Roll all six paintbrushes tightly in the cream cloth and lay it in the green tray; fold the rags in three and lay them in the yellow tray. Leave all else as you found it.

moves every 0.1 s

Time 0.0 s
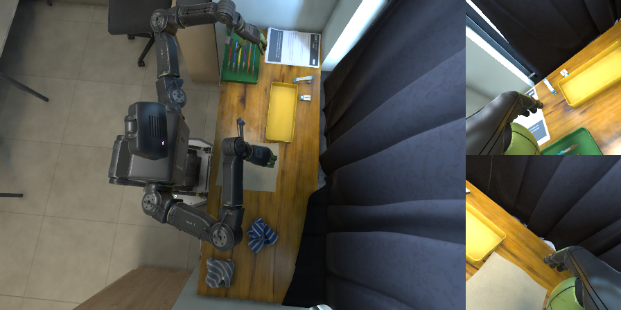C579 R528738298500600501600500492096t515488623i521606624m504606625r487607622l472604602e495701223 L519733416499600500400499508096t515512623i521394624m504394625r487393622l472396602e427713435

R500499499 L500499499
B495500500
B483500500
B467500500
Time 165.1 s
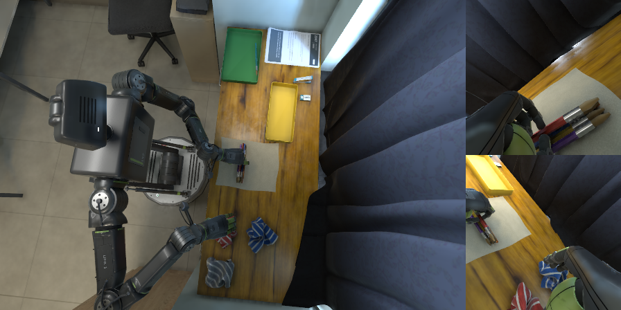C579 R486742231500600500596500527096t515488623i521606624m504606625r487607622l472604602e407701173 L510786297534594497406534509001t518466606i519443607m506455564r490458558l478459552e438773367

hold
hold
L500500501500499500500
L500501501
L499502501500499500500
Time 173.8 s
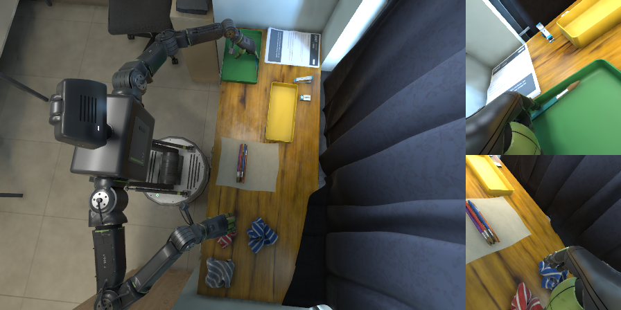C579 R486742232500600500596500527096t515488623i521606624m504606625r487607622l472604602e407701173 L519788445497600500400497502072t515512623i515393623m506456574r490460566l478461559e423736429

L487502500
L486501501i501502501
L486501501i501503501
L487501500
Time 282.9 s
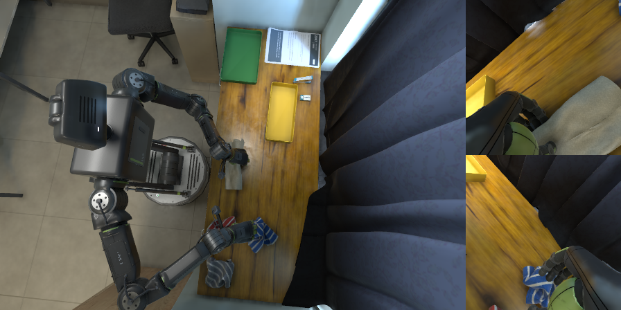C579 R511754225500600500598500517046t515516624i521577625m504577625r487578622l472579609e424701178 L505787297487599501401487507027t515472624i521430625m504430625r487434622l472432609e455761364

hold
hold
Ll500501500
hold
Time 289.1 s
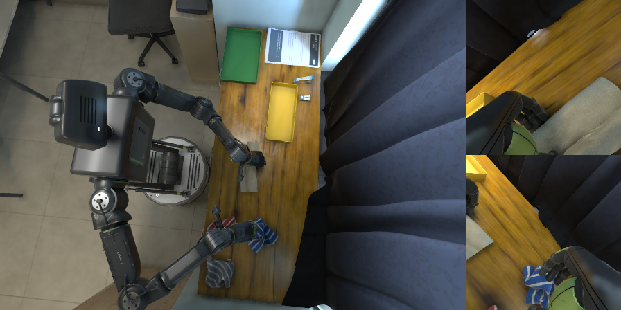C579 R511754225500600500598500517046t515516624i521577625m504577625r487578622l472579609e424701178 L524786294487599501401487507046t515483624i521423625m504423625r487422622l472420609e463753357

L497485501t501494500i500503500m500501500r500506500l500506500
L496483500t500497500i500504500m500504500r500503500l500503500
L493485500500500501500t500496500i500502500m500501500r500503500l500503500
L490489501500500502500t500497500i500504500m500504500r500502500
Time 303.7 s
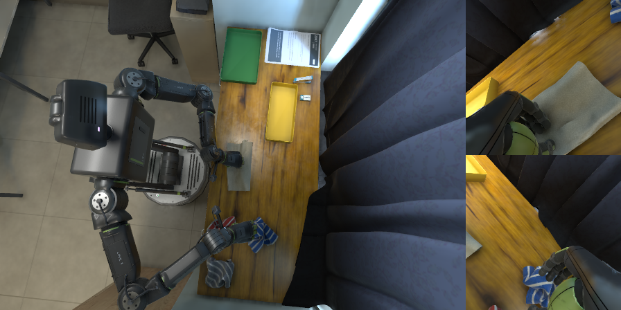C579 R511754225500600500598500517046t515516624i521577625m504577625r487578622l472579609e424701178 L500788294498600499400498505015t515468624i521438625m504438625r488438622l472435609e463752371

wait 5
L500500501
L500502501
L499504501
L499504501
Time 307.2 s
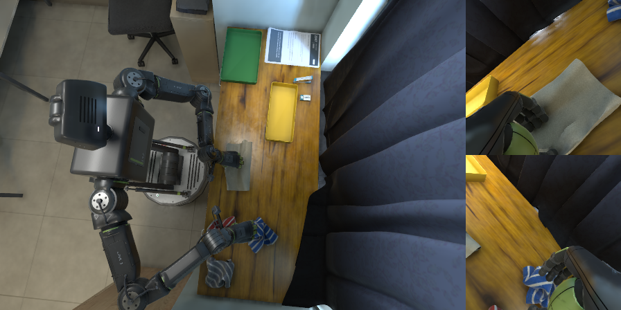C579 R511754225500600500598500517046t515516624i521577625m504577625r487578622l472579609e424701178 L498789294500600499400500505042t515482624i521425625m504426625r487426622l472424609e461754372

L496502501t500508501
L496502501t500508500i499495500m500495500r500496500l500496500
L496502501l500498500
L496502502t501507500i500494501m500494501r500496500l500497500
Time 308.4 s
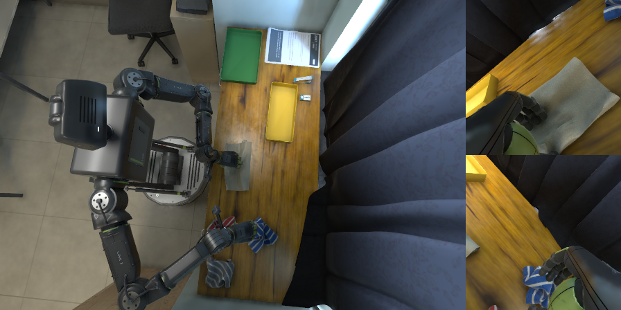C579 R511754225500600500598500517046t515516624i521577625m504577625r487578622l472579609e424701178 L495789294500600498400500505046t515482624i521420625m504421625r487423622l472421609e461754372

Lt500497500m500504500r500504500l500504500
L498502502501500501500i500504500m500504500r500505500l500505500
Lt500501501r500505500l500504500
Lm500502500l500503500
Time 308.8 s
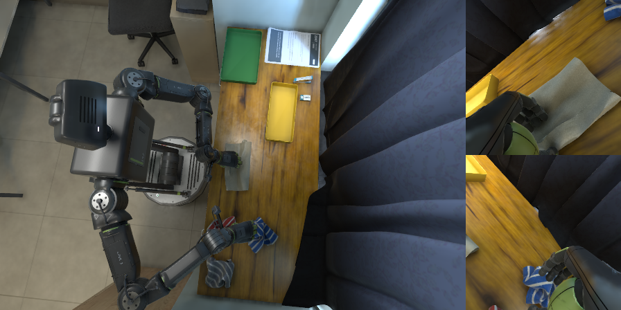C579 R511754225500600500598500517046t515516624i521577625m504577625r487578622l472579609e424701178 L496789294500600499400500505040t515479624i521422625m504425625r487428622l472426609e461754372

Lt500501500i500503500m500502500r500503500l500503500
Li500503500
Lm500502500
L498502501r500501500
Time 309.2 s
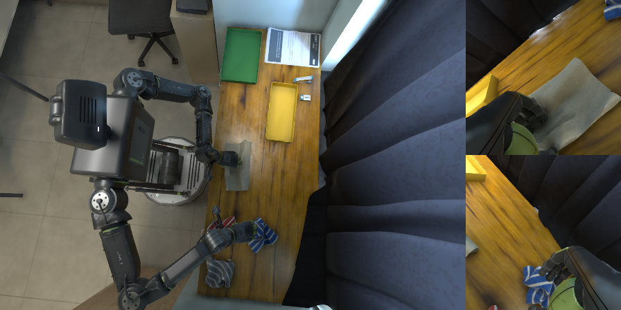C579 R511754225500600500598500517046t515516624i521577625m504577625r487578622l472579609e424701178 L496789294500600499400500505039t515480624i521423625m504428625r487431622l472429609e461754372

Lt500501500
Ll501501500
hold
hold
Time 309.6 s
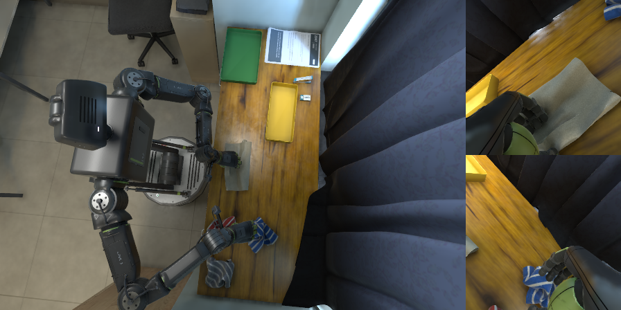C579 R511754225500600500598500517046t515516624i521577625m504577625r487578622l472579609e424701178 L496789294500600499400500505039t515480624i521423625m504428625r487432622l473430609e461754372

hold
Li500502500m500499501
L498501501500500500500t500502501i500501500m500498501r500497500l500497500
Lt500503500i500499500m500495500r500492500l500492500
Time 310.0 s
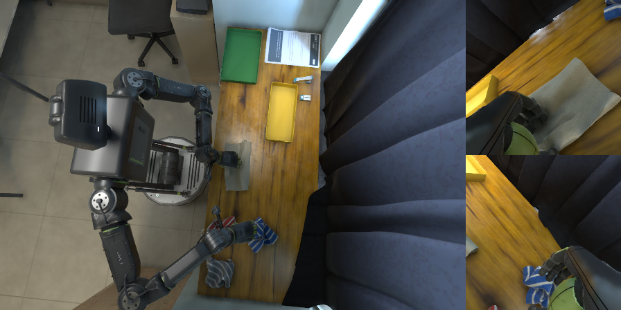C579 R511754225500600500598500517046t515516624i521577625m504577625r487578622l472579609e424701178 L495789294500600499400500505039t515480624i521424625m504428625r487432622l473430609e461754372

L498501501501500499500t500502500i500501500m500496500l500492500
L499500501501500498500i500501500m500497500
Lt500500501i500501500r500502500l500502500
L498500501500501498500t500495500i500502500m500501500r500505500l500505500
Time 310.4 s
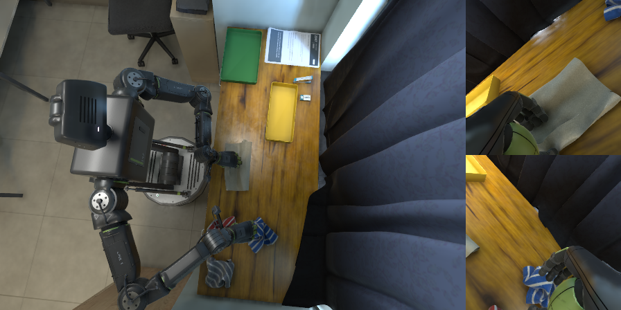C579 R511754225500600500598500517046t515516624i521577625m504577625r487578622l472579609e424701178 L495789294502600500400502505041t515481624i521424625m504424625r487424622l473422610e461755372

L497500502t500492499i500503499m500503499
L496501502500500499500t500489498i500505499m500504499r500503500l500503500
L497501501t500493499i500503500m500503500r500502500l500502500
L497500501500500499500t500493499i500504500m500503500r500502500l500502500
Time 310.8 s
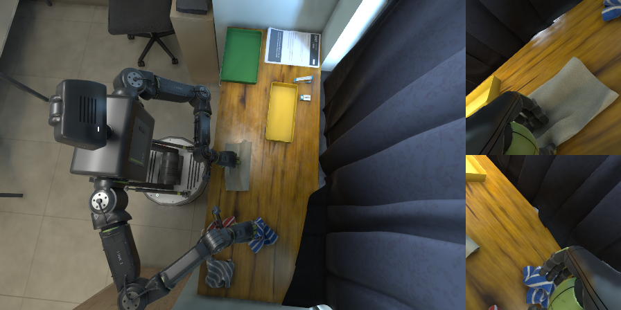C579 R511754225500600500598500517046t515516624i521577625m504577625r487578622l472579609e424701178 L494789295503600500400503506029t515472623i521429625m504427624r488430622l473428610e460755372

L497500501t501494499i500504500m500503500r500502500l500503500
L497500501500500499500t501494499i500504499m500503500r500503500l500503500
L497499501t500495499i500504499m500503500r500503500l500503500
L496499501500500499500t500496500m500503500r500503500l500503500
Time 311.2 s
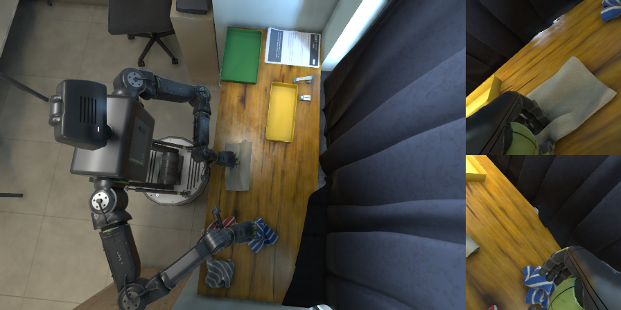C579 R511754225500600500598500517046t515516624i521577625m504577625r487578622l472579609e424701178 L493789295504600500400504506019t516466622i521433624m504431625r488433622l472431610e460755372

L496499501500500498500t500497500i500502500
L496499501t500497500i500502500m500502500r500503500l500502500
L496499501i500503500m500503500l500503500
L497499501500500499500t500497500r500503500
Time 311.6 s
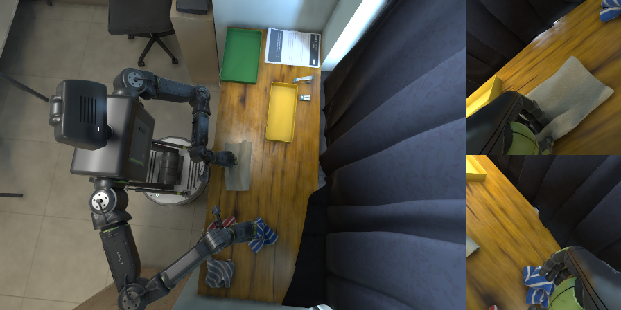C579 R511754225500600500598500517046t515516624i521577625m504577625r487578622l472579609e424701178 L492789295506600500400506506012t516463622i521436624m504434625r488436622l472434610e459756372

L497499501i500503500m500503500l500503500
L497500502t500497499r500503500
L497500502t500497499i500503500m500503500r500503500l500503500
L497499501499500499500
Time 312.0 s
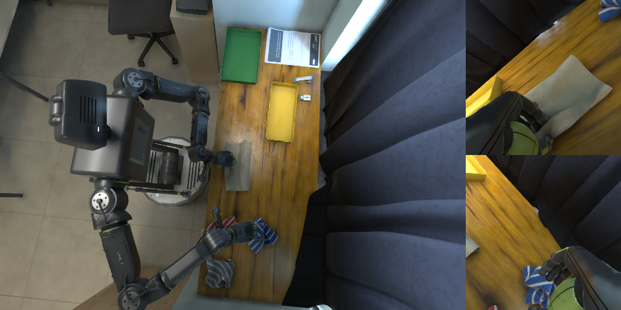C579 R511754225500600500598500517046t515516624i521577625m504577625r487578622l472579609e424701178 L491790295507600500400507506006t516459621i521439624m504437625r488439622l472437610e459756373

L497499501i500502500r500502500
L497499501t500498500i500502500m500502500l500502500
Lr500502500
Lt500498500i500502500
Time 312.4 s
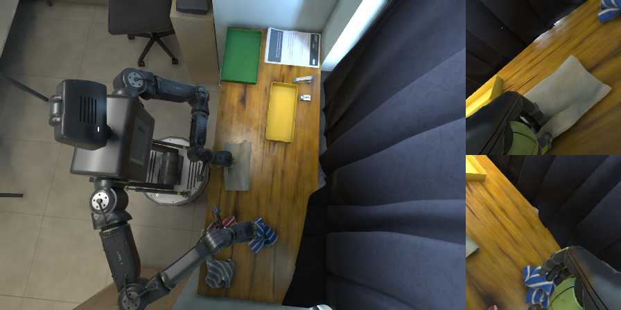C579 R511754225500600500598500517046t515516624i521577625m504577625r487578622l472579609e424701178 L490790295507600499400507506001t516457621i521442624m504440625r488441622l472440610e458757373

Lt500498500m500502500r500502500l500502500
Li500502499
Lt500497499i500503499m500502499r500502500l500502500
Lm500502499
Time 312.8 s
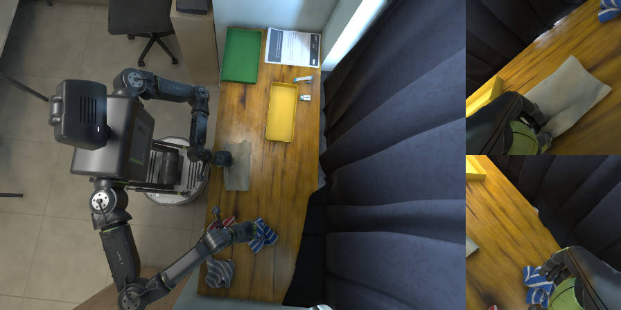C579 R511754225500600500598500517046t515516624i521577625m504577625r487578622l472579609e424701178 L490790295507600499400507506000t516457622i521442624m504441625r488444622l472442610e458757373

hold
hold
hold
hold
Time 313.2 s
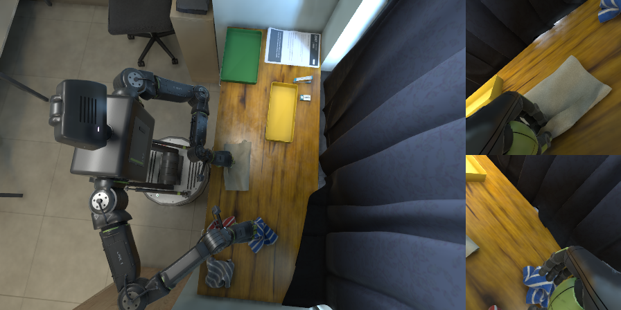C579 R511754225500600500598500517046t515516624i521577625m504577625r487578622l472579609e424701178 L490790295507600499400507506000t516456621i521443624m504442624r488444622l472442610e458757373

hold
hold
L498498501500500498500t500496499i500503499m500501500
L496497501500500495500t500495498i500504499
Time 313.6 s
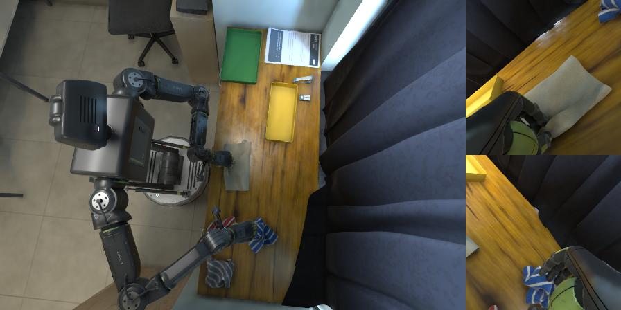C579 R511754225500600500598500517046t515516624i521577625m504577625r487578622l472579609e424701178 L490789295508600499401509506000t516456621i521443624m504443624r488444622l472442610e458757373

L494496501500500491500r500501500
L494496501499499489500t500495498i499505499m500501500l500501500
L494496501499499488500
L494496501500500488500m500501500e499500500
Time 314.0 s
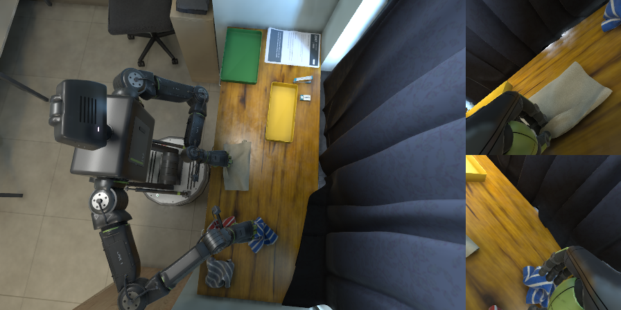C579 R511754225500600500598500517046t515516624i521577625m504577625r487578622l472579609e424701178 L489788295523597499403523505000t515455621i521443625m504443624r488445622l472443610e457758373

L493496501499500488500i500505498r500501500
L494497501499500488500t501495498l501501500
L493499501500500488500
L493498501499500488500
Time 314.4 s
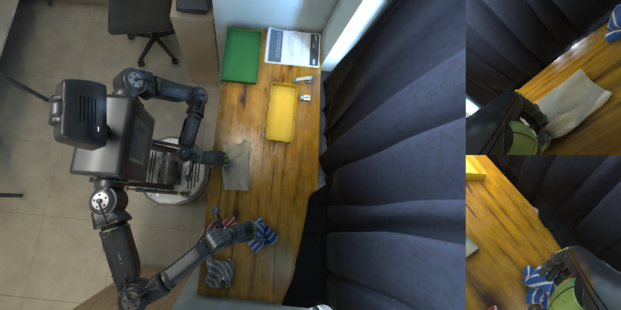C579 R511754225500600500598500517046t515516624i521577625m504577625r487578622l472579609e424701178 L487787295538592498408538505000t515455621i521443624m504444624r488446622l472444610e456759373

L493498501499500488500m500501500
L494499501499500489500
L495500501500500491500
L496499501500500493500
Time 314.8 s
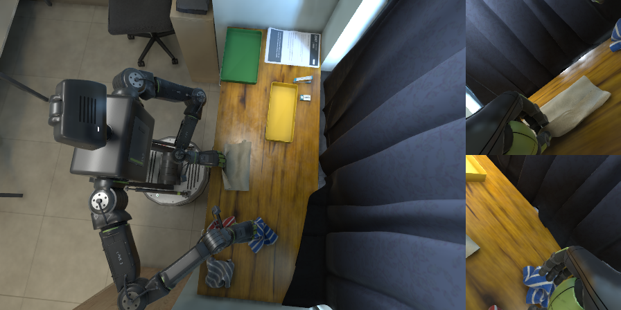C579 R511754225500600500598500517046t515516624i521577625m504577625r487578622l472579609e424701178 L485786295554584497416554504000t515455621i521443624m504444624r488446622l473444610e454761373

hold
L499499501
hold
hold
hold
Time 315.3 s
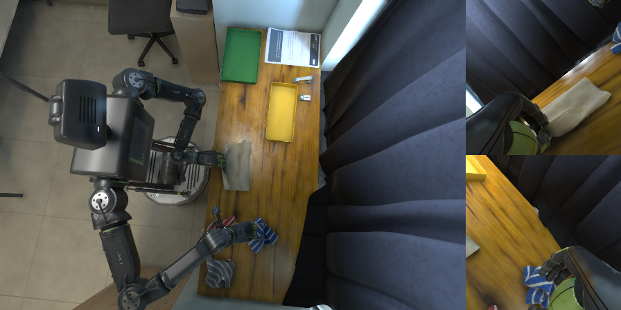C579 R511754225500600500598500517046t515516624i521577625m504577625r487578622l472579609e424701178 L485786295557582497418557504000t515455621i521443624m504444624r488446622l473444610e454761373

L498499501500500498500e494505501
L497500501500500496500e490508502
L496501502499500495500e490508502
L495500502499500493500e491508501
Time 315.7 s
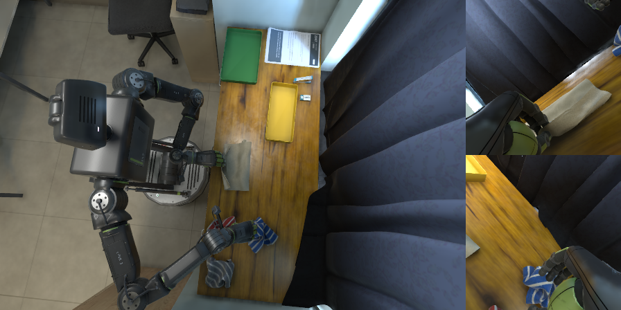C579 R511754225500600500598500517046t515516624i521577625m504577625r487578622l472579609e424701178 L484786295561579497421562504000t515455621i521443624m504444624r488446622l473444610e451763374

L494500501499500493500e490508501
L494500501499500493500e490507501
L495500501500500492500e489507501
L495501501500500492500e490507501
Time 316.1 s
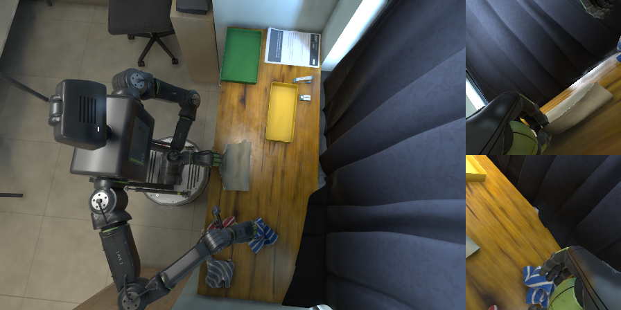C579 R511754225500600500598500517046t515516624i521577625m504577625r487578622l472579609e424701178 L482786295569572497428569504000t515455621i521443624m504444624r488446622l473444610e446767374

L495500501499501494500e491506501
L496500501499501496500e492505502
L498500501500500498500e494503501
L499499501
